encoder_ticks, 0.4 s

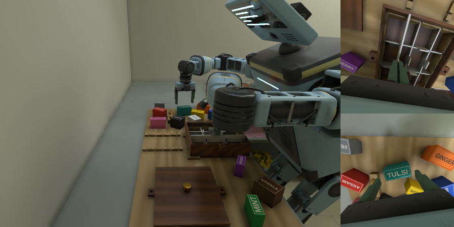R joints 105 78 -82 113 88 -90 -68, 422 -416 97, 0 0 -100, -97 -24 0, 92. L joints 116 13 -94 121 89 -84 108, 320 -14 103, 0 -4 -100, 0 -100 4, 3. Torso joints 435. Base. Camera 558 754 511, -4 -92 -39, -100 4 2
3237,2931,1109,3338,3047,1027,1270,92,3364,2193,984,3423,3065,1093,3279,3,435,0,0,2048

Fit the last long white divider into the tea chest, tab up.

3237,2931,1109,3338,3047,1028,1270,92,3357,2168,965,3401,3058,1083,3282,4,435,0,0,2048
